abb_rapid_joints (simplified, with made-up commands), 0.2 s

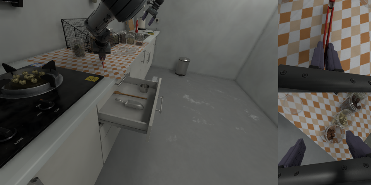R joints 6 123 -64 119 1 7 -130, 311 -567 511, 46 9 -88, 74 -58 33, 94. L joints 31 41 -67 96 -32 -20 -134, 455 79 316, 31 -54 -78, -87 -49 0, 11. Torso joints 550. Base. Camera 63 803 584, 14 -83 -54, -97 -23 10
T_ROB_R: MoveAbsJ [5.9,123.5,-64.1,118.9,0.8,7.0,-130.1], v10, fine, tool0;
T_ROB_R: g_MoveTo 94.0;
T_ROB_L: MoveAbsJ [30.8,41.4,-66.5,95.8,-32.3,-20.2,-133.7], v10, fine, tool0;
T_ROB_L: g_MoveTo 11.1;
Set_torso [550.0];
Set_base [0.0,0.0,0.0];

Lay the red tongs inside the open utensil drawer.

T_ROB_L: MoveAbsJ [31.6,43.3,-65.6,100.6,-34.8,-22.0,-130.3], v150, fine, tool0;
T_ROB_L: g_MoveTo 5.7;
Set_base [0.0,0.1,0.0];
